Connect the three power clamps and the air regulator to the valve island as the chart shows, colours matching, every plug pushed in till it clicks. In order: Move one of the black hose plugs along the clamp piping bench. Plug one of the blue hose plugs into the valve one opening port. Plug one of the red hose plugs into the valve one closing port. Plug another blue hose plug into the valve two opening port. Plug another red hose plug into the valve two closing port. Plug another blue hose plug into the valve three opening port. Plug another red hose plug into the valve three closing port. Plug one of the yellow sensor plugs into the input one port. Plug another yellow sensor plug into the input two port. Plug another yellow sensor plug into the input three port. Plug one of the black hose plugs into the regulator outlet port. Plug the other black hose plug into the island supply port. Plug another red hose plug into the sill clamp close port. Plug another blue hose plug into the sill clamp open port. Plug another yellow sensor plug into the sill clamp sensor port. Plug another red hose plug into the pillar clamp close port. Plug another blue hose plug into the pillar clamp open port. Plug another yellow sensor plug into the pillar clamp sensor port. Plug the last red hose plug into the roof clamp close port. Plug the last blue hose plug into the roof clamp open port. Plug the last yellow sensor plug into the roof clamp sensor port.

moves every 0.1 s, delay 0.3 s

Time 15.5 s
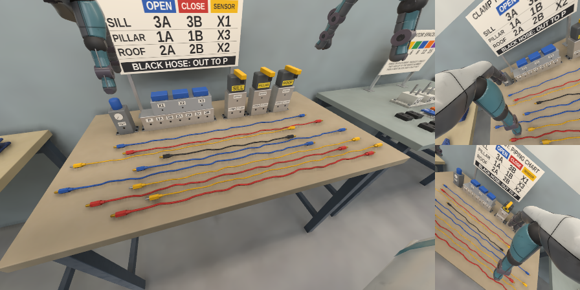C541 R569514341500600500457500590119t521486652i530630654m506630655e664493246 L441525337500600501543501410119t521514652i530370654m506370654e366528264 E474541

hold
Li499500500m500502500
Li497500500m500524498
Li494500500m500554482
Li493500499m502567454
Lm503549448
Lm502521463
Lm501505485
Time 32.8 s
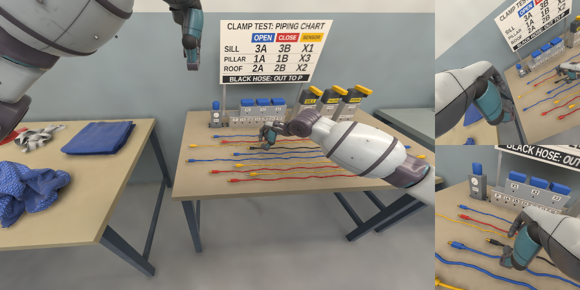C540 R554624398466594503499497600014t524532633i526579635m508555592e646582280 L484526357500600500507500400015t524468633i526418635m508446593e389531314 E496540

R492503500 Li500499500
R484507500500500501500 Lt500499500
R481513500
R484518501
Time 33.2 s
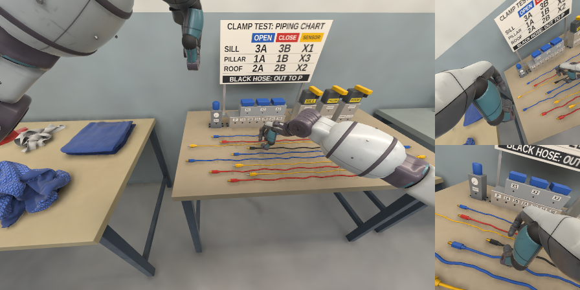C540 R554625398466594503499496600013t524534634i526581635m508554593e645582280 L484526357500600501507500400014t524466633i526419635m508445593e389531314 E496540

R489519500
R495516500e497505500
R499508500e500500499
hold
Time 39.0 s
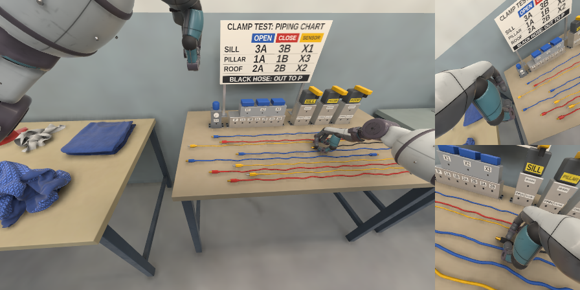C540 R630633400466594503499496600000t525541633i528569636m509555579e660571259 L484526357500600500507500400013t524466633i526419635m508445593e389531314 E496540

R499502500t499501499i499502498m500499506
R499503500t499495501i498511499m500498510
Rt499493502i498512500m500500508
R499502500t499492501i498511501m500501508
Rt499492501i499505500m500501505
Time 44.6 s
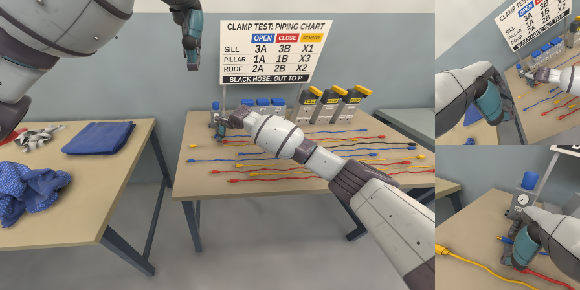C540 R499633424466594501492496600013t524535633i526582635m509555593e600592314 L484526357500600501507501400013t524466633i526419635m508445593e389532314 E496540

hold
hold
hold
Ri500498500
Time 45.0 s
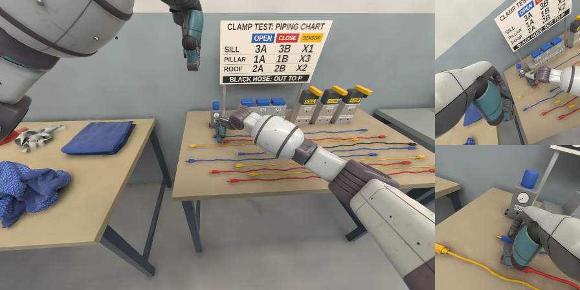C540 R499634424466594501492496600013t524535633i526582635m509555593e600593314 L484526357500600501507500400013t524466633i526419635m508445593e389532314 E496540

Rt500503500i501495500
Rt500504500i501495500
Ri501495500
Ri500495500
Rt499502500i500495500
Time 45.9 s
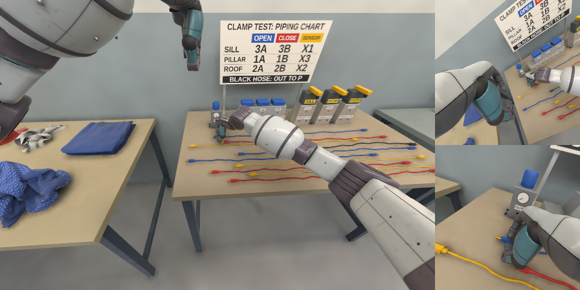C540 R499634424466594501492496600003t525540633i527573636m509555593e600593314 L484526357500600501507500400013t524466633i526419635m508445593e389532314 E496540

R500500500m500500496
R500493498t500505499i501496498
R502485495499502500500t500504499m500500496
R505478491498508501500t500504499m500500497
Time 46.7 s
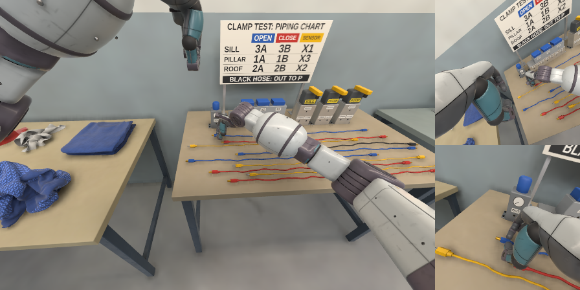C540 R500628421465594502500498600001t524541633i527570635m509555587e602592313 L484526357500600500507500400013t524466633i526419635m508445593e389532313 E496540

R515490487496519500500t501506498i501493497m500500496e505497499
R516491489496519500500t501507497i501492496e503498499
R516494489496518501500t501508497m500501498e502500499
R516496490496518501500i502492496
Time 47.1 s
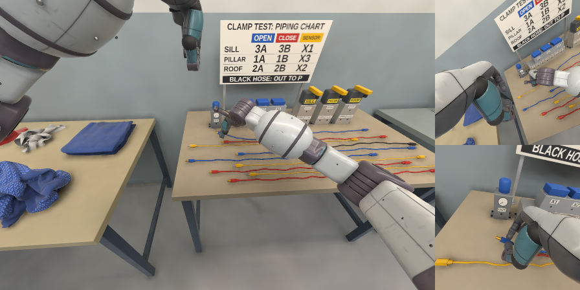C540 R506622416465593507526503596000t524542633i527570636m509555582e605592311 L484526357500600500507500400013t524466633i526419635m508445593e389531314 E496540

R517496492496519500500m500501499
R517496494496519500500
R518497495496519500500
R518498496496519500500
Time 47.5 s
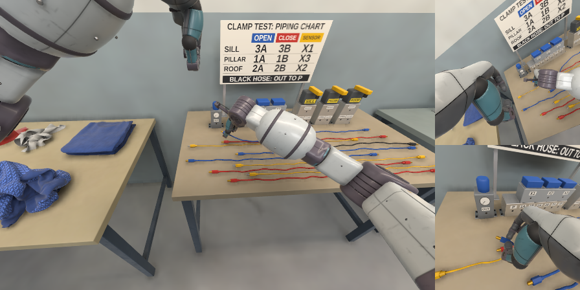C540 R512619411465593512550508586000t525542633i527570636m509556580e607592311 L484526357500600500507500400013t524466633i526419635m508445593e389532314 E496540

R518498497496519500500
R519500498496519500500e495498503
R519500500496519500500
R519501502496519500500
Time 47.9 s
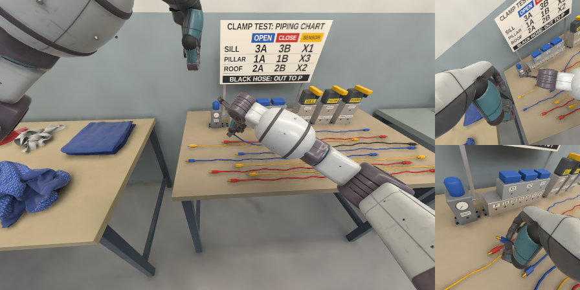C540 R520618409467593516571513569000t525543633i528570636m509556579e605593311 L484526357500600500507500400013t524466633i526419635m508445593e389531314 E496540

R518502502496518500500
R519504504496518500500
R520505506496519500500
R518508509497519501500e489500506
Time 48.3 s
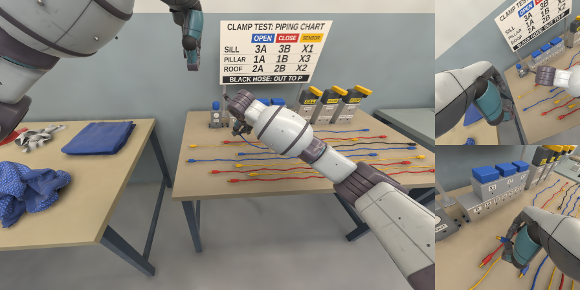C540 R528618410471594520587517547000t525543633i528570636m509556579e603593312 L484526357500600501507501400013t524466633i526419635m508445593e389532314 E496540

R515511511497519501500
R511514517497517500500
R506514522497514500500t501507497m500500499
R502511523499508500500i501491495
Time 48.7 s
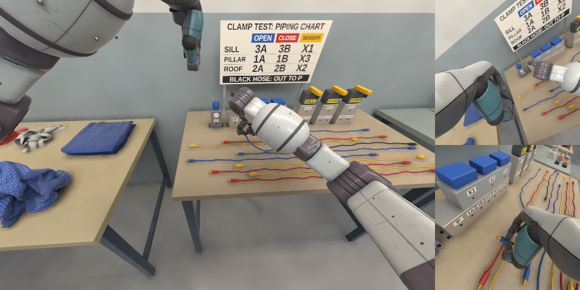C540 R536621412475594522595520522000t525543633i528570636m509556579e599594313 L484526357500600501507501400013t524466633i526419635m508445593e389531314 E496540

R500507520
R500503512
R500501504
Ri501492496
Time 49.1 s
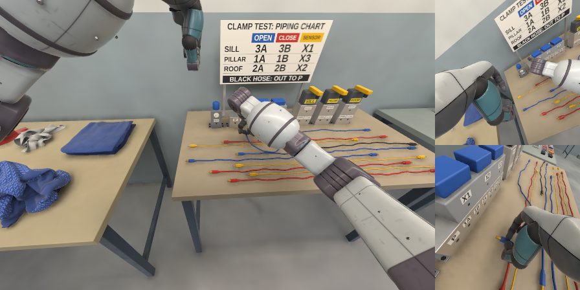C540 R539626421478595523598522505000t525543633i528570636m509556578e591593317 L484526357500600500507500400013t524466633i526419635m508445593e389531313 E496540

Rt501504498i501494497
Rt501503499i501495498m500500501
Rt500503499
Rm500499502
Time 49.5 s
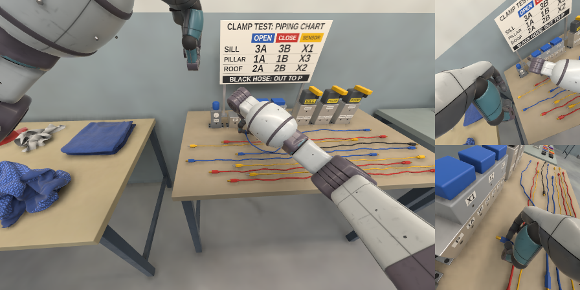C540 R538626423478595523598521505000t525543633i527570636m509556578e589593318 L484526357500600501507501400013t524466633i526419635m508445593e389531314 E496540

hold
hold
R500499508
R499499516500501500500
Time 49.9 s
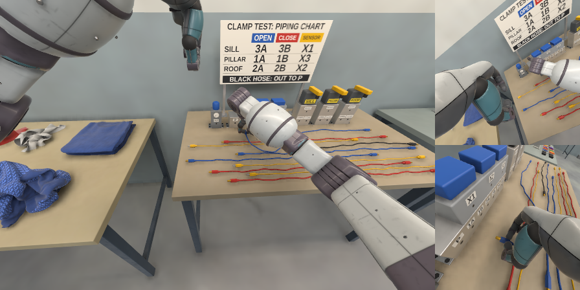C540 R538626423478595523598521505000t525542634i528569636m509555580e589593318 L484526357500600500507500400013t524466633i526419635m508445593e389531314 E496540

R499499520e487488510
R499500518t501505498i501495497
R500499511t501506498m500501499
Rt501506497i501493496
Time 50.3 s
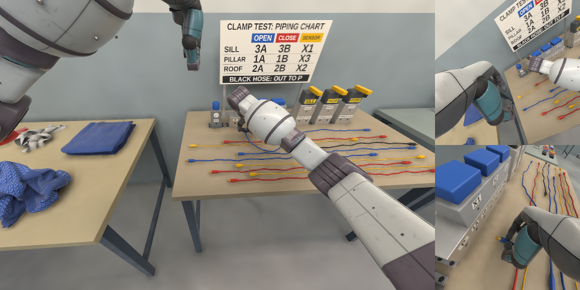C540 R538626427478595523598521504000t525542634i528569636m509555580e587592320 L484526357500600501507501400013t524466633i526419635m508445593e389531314 E496540

Rt501505498i501494497
Rt500504498i500496497
hold
Rm500499501
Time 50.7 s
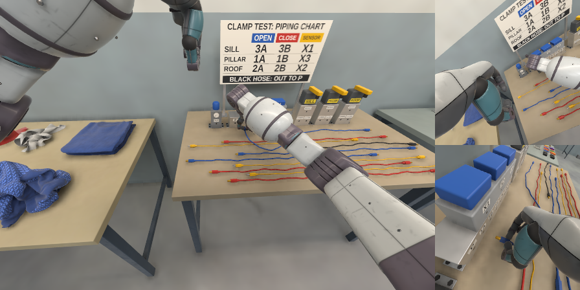C540 R538626431478595523598521504000t525542633i528569636m509556580e584589322 L484526357500600500507500400013t524466633i526419635m508445593e389532314 E496540

hold
hold
R500500506
R499501512499499500500
R498500517
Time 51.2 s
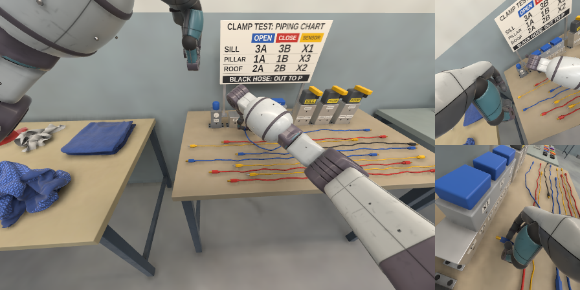C540 R538626431478595523598521504000t525542633i527570636m509555580e584589322 L484526357500600500507500400013t524466633i526419635m508445593e389532313 E496540

R498500518i501494497
R499499516t501505498m500501499
R499500511t501506498i502493496
R500500509i502492496
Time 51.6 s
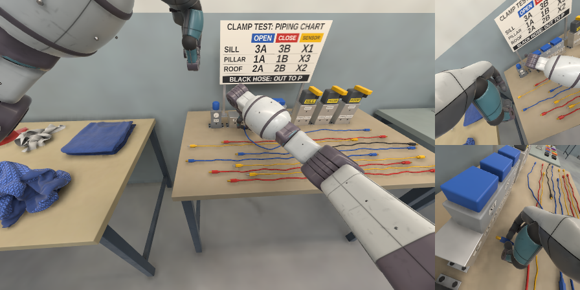C540 R538627435478595522598521505000t525542633i527570636m509555580e580587324 L484526357500600501507501400013t524466633i526419635m508445593e389531314 E496540

R500499508t501504498i501495497m500500499
R500500505t500503499
R499500503t500504498
Rt501505498i501494497
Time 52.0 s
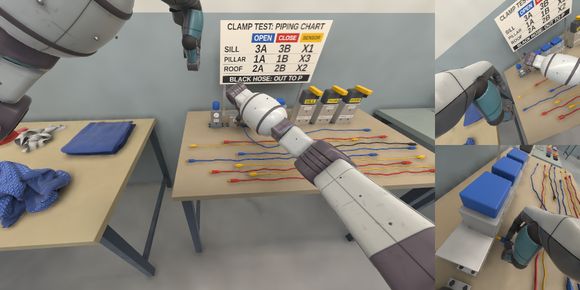C540 R538626440478595522598521505000t525542633i528570636m509556579e575584326 L484526357500600501507501400013t524466633i526419635m508445593e389531314 E496540

Rt501506498i501493496
Rt501507498i501492496
Rt501508497
R500500501t502510496i502489494
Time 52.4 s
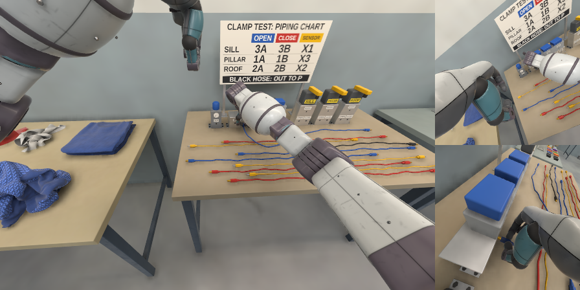C540 R537626442478595522598521505000t525542633i527570636m509556579e574583327 L484526357500600501507501400013t524466633i526419635m508445593e389532314 E496540

R500500503t502516492i503484490m500500501
R500500506t503519490i504481488
R499500507t503519490i504480487
R498499507m500500499
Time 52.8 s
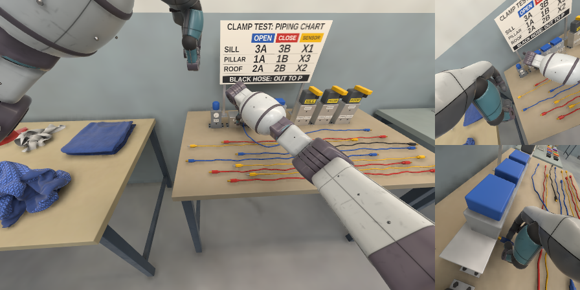C540 R538626442478595522598521505000t524542633i527570636m509556579e574583327 L484526357500600501507501400013t524466633i526419635m508445593e389532314 E496540

R499500507
R499500508
R499500507
R499500506
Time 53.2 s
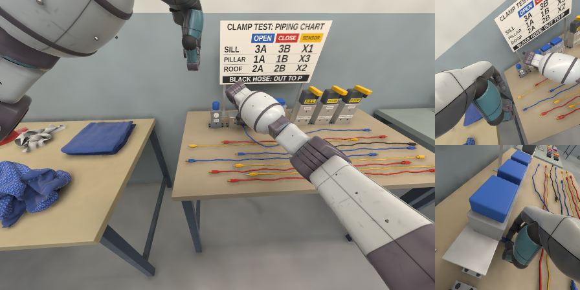C540 R538626444478595522598521505000t523543633i527570637m509556579e572582328 L484526357500600501507501400013t524466633i526419635m508445593e389532314 E496540

hold
hold
hold
Rt502510495i502489494
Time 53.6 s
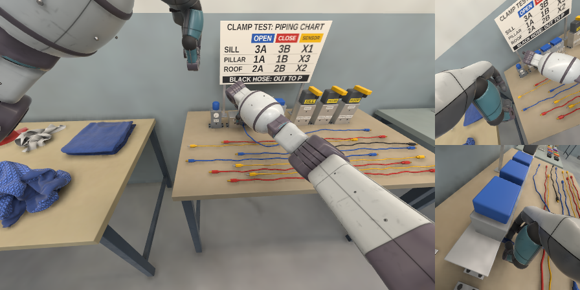C540 R537626445478595522598521505000t523543633i527570637m509556579e571581328 L484526357500600501507501400013t524466633i526419635m508445593e389532314 E496540

R499500504t501500500i500499500
Rt500499500i500501500
R499499502t501499500
R501494497t500499500i500501500
R502488492t500498500i500501500e513498498
R503483486501496499500t500495500i499505499m500500501
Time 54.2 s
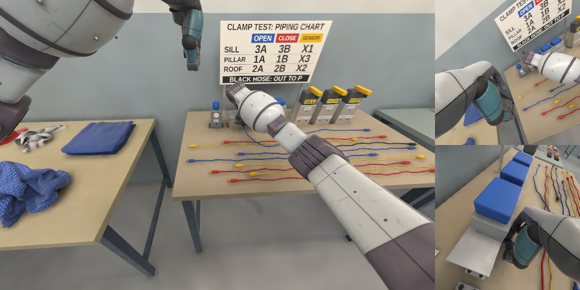C540 R537626445478595523598521505000t522543633i527571637m509556579e571581328 L484526357500600501507501400013t524466633i526419635m508445593e389532314 E496540

R502483482501491499500t501492500i499509498m500499506
R501488481502486500500t501492500i499509499m500498509
R500492484502483500500t501496500m500498509
R499496485503482499500i500502500m500500507
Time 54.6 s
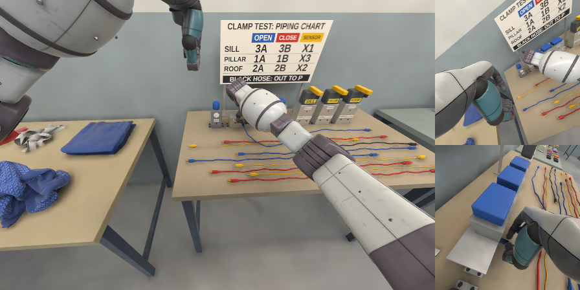C540 R538622442478595523598520507003t522541633i527573637m509556579e576581327 L484526357500600500507500400013t524466633i526419635m508445593e389531313 E496540

R497497487503481499500t501501500m500501505
R496498487503481500500m500501504
R496498488503481500500e527503488
R496499488503481500500e526501488
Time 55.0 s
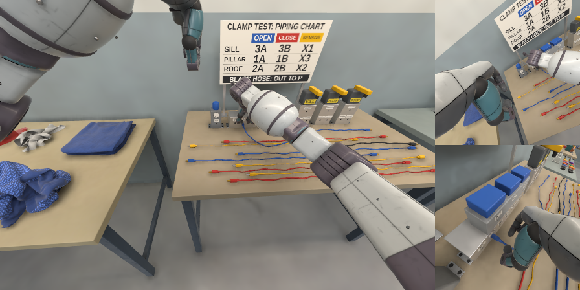C540 R538618435475594522594518529013t523534633i526582636m509554589e588585322 L484526357500600500507500400013t524466633i526419635m508445593e389532313 E496540

R496500488503481499500
R496500489503482500500
R495500490503482500500
R495500491503481500500
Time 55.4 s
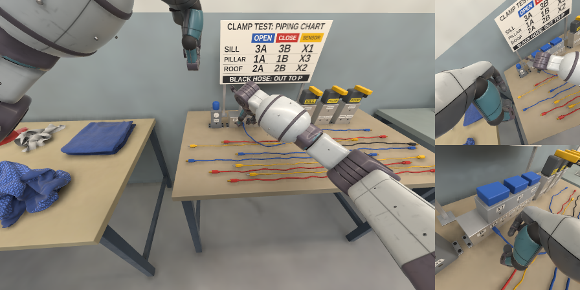C540 R536617430471594519583515554013t524535633i526582636m509555593e599587317 L484526357500600500507500400013t524466633i526419635m508445593e389532314 E496540

R495501491503481500500
R495501490503482500500
R494502490503482500500e518499490
R493502491503481500500
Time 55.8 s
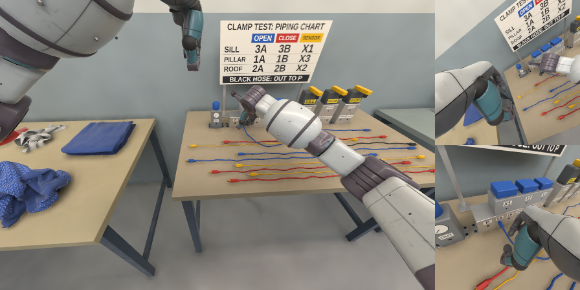C540 R533617426468594515566511575013t524535633i526582636m509555593e608588312 L484526357500600500507500400013t524466633i526419635m508445593e389532314 E496540

R493502492503481500500
R492503491503481500500
R492505491503482500500
R491505492503482500500
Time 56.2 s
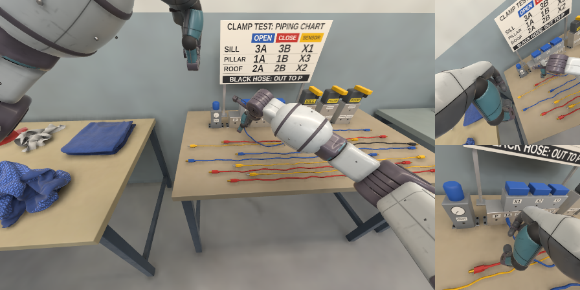C540 R531617421466594510544506590013t524535633i526582636m509555593e614588308 L484526357500600500507500400013t524466633i526419635m508445593e389532314 E496540

R490507493503481500500
R490509494504481500500e507499495
R489511494503483500500
R488512495502487500500
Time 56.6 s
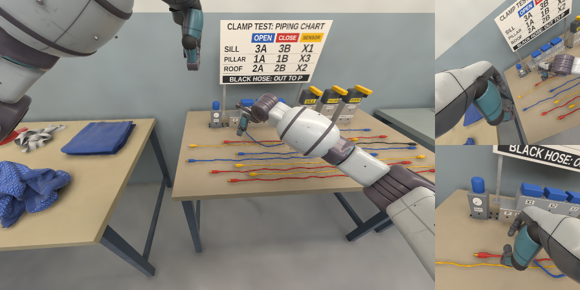C540 R527619417466594505519502598013t524535633i526582636m509555593e618589304 L484526357500600501507500400013t524466633i526419635m508445593e389531314 E496540

R487513496501491500500
R492509498501495500500
R497503500
hold
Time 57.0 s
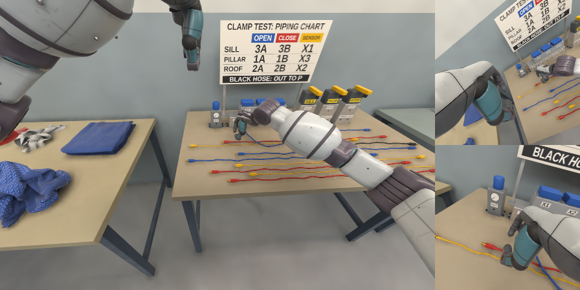C540 R522623415466594501495497600013t524535633i526582636m509555593e620589303 L484526357500600501507501400013t524466633i526419635m508445593e389532314 E496540

hold
hold
R500500500
hold
hold
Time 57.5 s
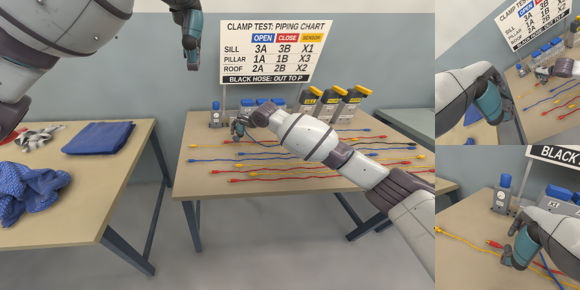C540 R520625414466594500490496599013t524535633i526582636m509555593e619590303 L484526357500600501507501400013t524466633i526419635m508445593e389532314 E496540

R492503497500501500500
R485507495500502500500
R482514494500503500500
R485518495500503500500
R489519496
R495515498500501500500
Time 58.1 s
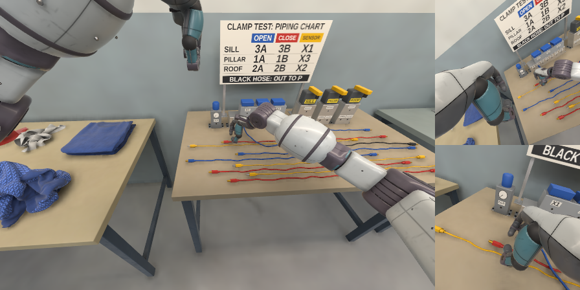C540 R517627413466594501492496600013t524535633i526582636m509555593e618591304 L484526357500600500507500400013t524466633i526419635m508445593e389532314 E496540

R499508499
hold
R500503500
hold
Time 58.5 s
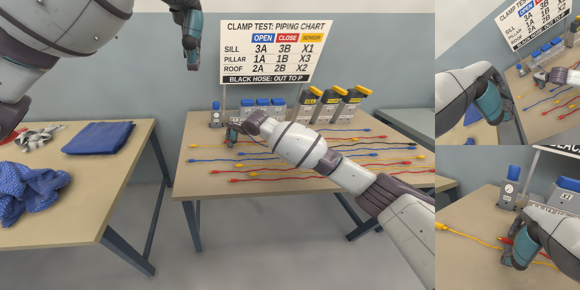C540 R513633412466594501495497600013t524535633i526582636m509555593e615596303 L484526357500600500507500400013t524466633i526419635m508445593e389531313 E496540

Ri500498500
Rt500503501i501495500
Ri501495500
Rt500504501i501495500
Ri500495500
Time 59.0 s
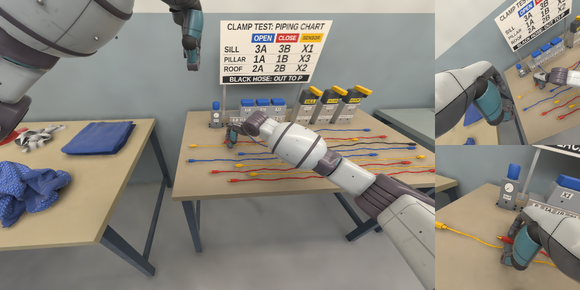C540 R513634412466594501495497600012t524535632i526581636m509555593e615596303 L484526357500600501507501400013t524466633i526419635m508445593e389532314 E496540

Ri500495500
Rt499502501i500495500
Rt499503501i501495500
Rt499503500i501495500
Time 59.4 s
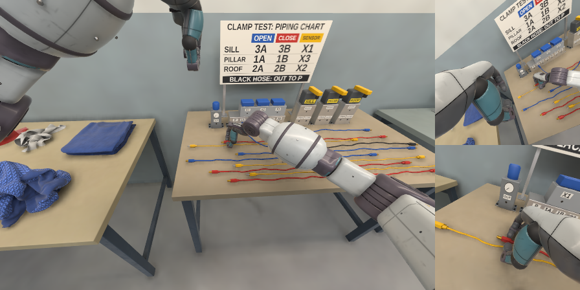C540 R513634412466594501495497600005t525539633i527574636m509555593e615596303 L484526357500600501507501400013t524466633i526419635m508445593e389532314 E496540

Rt499500500i500499500
Rt500503499i501496498m500500499
Rt500505498i501495497m500500496
R500502500i501494497
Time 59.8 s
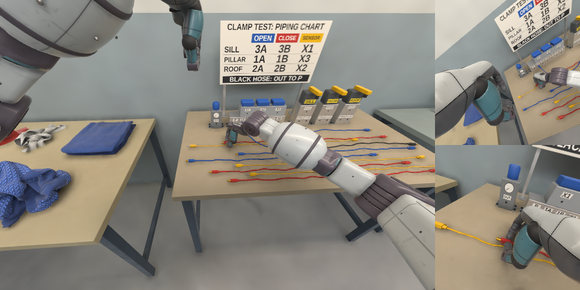C540 R513634412466594501495497600001t525541633i527570636m509555593e615596303 L484526357500600501507501400013t524466633i526419635m508445593e389532314 E496540

R501495501500501500500t500506498m500500496e502495501
R502486501500502500500i501493497m500500496e503492503
R506478502498508501500t500507497m500500496e502492503
R510477502497515502500t500505498i501495497m500500496e500494504
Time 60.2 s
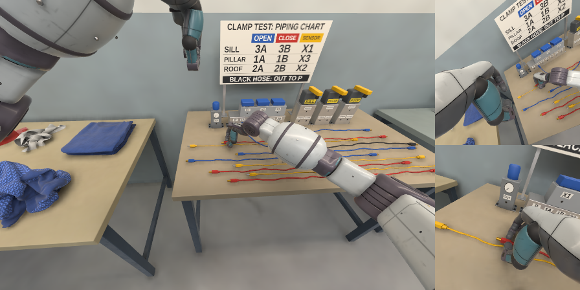C540 R513634412466594501495497600001t525541633i527569636m509555589e615596303 L484526357500600501507501400013t524466633i526419635m508445593e389532314 E496540

R513479504496518502500i501496497m500500496
R514485504496518501500i501495497m500500496
R516488505496518501500t500506498i501494497m500500496
R516492504496518501500t500507498i501493497m500501497
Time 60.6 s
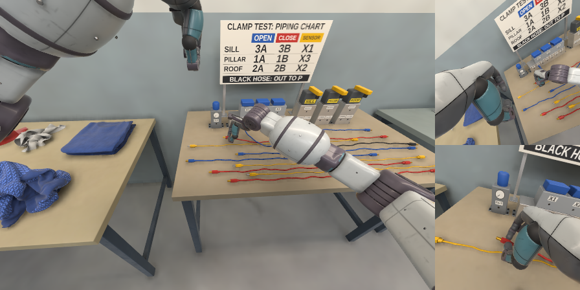C540 R515625413464593504510499600000t525541633i527569636m509555584e616593304 L484526357500600500507500400013t524466633i526419635m508445593e389531314 E496540

R517494504496518501500t500508497i501493496m500501498
R516495503495518501500i501492495
R516496503495519501500m500500499
R516497503496519501500e495497505
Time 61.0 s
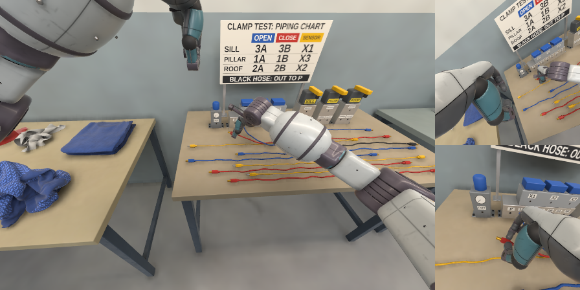C540 R522621414463593508535506594000t525541634i527569636m509555580e615592305 L484526357500600500507500400013t524466633i526419635m508445593e389531313 E496540

R516497503496518501500e495497505
R517498502496518501500t500507497i501493496e495497505
R516499502496518501500i501492496
R516499502496518501500t501508496
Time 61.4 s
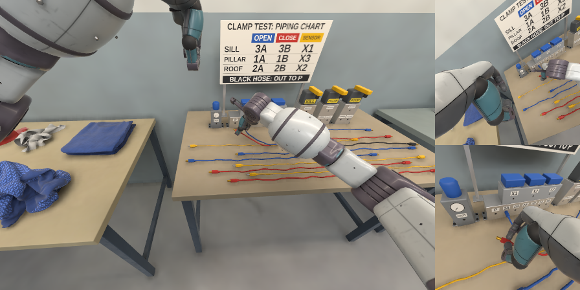C540 R529619416463592512558512580000t525541634i527569636m509556579e613592306 L484526357500600500507500400013t524466633i526419635m508445593e389531313 E496540

R516500502495518501500
R516501502495518501500i502492495
R516502503496518501500
R517503504496518501500
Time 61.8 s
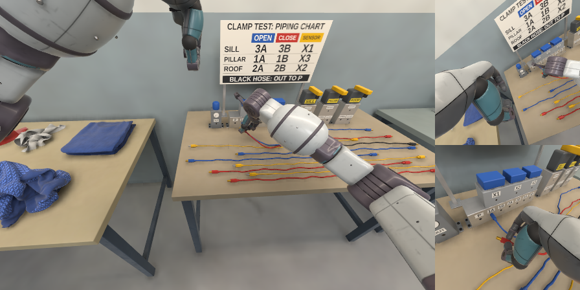C540 R536618417465592516576518562000t525542633i527569636m509556579e611592308 L484526357500600501507501400013t524466633i526419635m508445593e389531314 E496540

R516505504495518501500e490498506
R516506506495518501500e489497507
R515509509496519501500e486499508
R512512513496518501500
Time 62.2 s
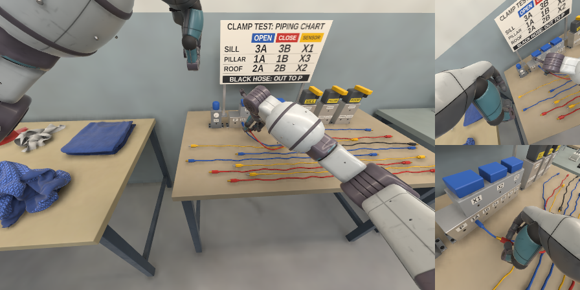C540 R543619418467592519589524539000t525542633i528569636m509556579e607593310 L484526357500600501507501400013t524466633i526419635m508445593e389531314 E496540

R508513518497515501500
R504512523497512501500
R501510522498507500500
R499506518
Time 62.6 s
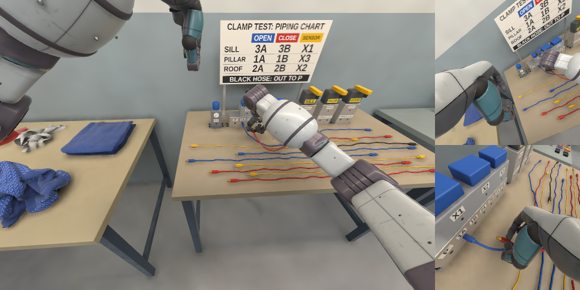C540 R549623423470593522595528513000t525542633i528569636m509556579e602592313 L484526357500600501507501400013t524466633i526419635m508445593e389532314 E496540

R500503510
R500500504
Rt500507497i501493496
R500500500501500500500t499504498i500495497
